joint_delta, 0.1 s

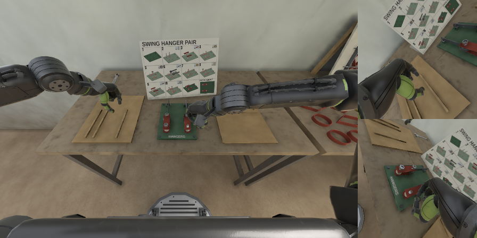R joints 109 43 -111 127 65 -51 56, 410 -69 60, 0 -2 -100, 78 63 -1, 5, tips 18 32 106, 18 60 108, 7 44 65, -10 42 58, -22 41 52. L joints 126 68 -121 119 79 -56 40, 466 267 113, 0 0 -100, -97 26 0, 22, tips 15 -21 124, 15 -72 125, 7 -44 74, -10 -40 66, -21 -39 59. Torso joints 329. Base. Head 0 50. Camera 99 1 463, 64 0 -77, 0 -100 0

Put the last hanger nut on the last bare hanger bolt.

R487449507480479493541495t500502499i501496498m500500500r500500500l501499500 L500500500501499500501499t500500500i500500500m500500500r500500500l500500500 B500500500
